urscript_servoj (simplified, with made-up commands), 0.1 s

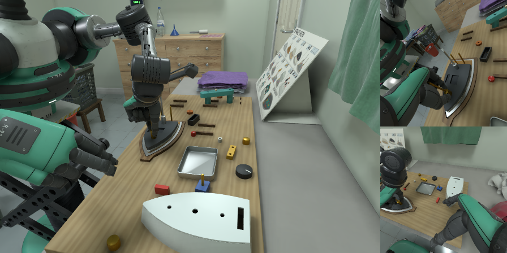R joints 145 105 -120 125 -76 67 -144, 418 -288 153, -17 57 -80, 98 2 -20, 96, tips 15 -9 124, 23 102 126, 7 103 125, -10 40 66, -21 39 60. L joints 112 -9 -108 61 120 -115 -158, 441 -45 72, 0 5 -100, 68 -73 -4, 6, tips 17 -32 124, 16 -60 126, 6 -45 62, -10 -42 56, -22 -42 51. Torso joints 174. Base. Camera 669 -533 364, -21 85 -48, 98 21 -4
right: servoj([2.5269, 1.8325, -2.1003, 2.1886, -1.3282, 1.1739, -2.5141])
right: rq_move(0)
right: set_thumb([0.015, -0.009, 0.124])
right: set_index([0.023, 0.102, 0.126])
right: set_middle([0.007, 0.103, 0.125])
right: set_ring([-0.010, 0.040, 0.066])
right: set_little([-0.021, 0.039, 0.060])
left: servoj([1.9495, -0.1639, -1.8792, 1.0704, 2.0976, -2.0149, -2.7498])
left: rq_move(240)
left: set_thumb([0.017, -0.032, 0.124])
left: set_index([0.016, -0.060, 0.126])
left: set_middle([0.006, -0.045, 0.062])
left: set_ring([-0.010, -0.042, 0.056])
left: set_little([-0.022, -0.042, 0.051])
set_torso([0.174])
set_base([0.000, 0.000, 0.0000])

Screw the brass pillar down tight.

right: servoj([2.5251, 1.8311, -2.1033, 2.1885, -1.3300, 1.1706, -2.5140])
right: set_index([0.024, 0.103, 0.126])
right: set_middle([0.006, 0.103, 0.125])
left: servoj([1.8457, -0.0827, -1.7537, 1.0144, 2.1600, -1.9832, -2.3679])
left: rq_move(231)
left: set_thumb([0.017, -0.028, 0.124])
left: set_index([0.016, -0.064, 0.126])
left: set_middle([0.006, -0.044, 0.063])
left: set_ring([-0.011, -0.042, 0.057])
left: set_little([-0.022, -0.041, 0.052])
set_torso([0.175])
